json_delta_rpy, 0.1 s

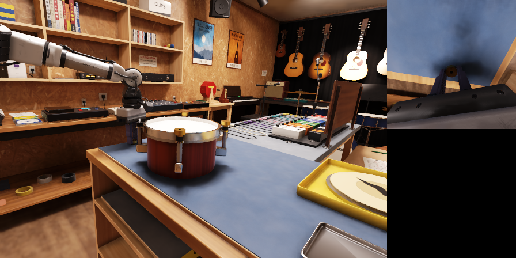R 773 243 31, 0 -1 -100, -92 -39 0, 26. Base. Camera 394 -431 263, 70 67 -24, 70 -71 5

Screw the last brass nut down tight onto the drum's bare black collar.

{"arm": {"position": {"x": 0.0, "y": 0.0, "z": 5.4}, "grip": 0.01}}
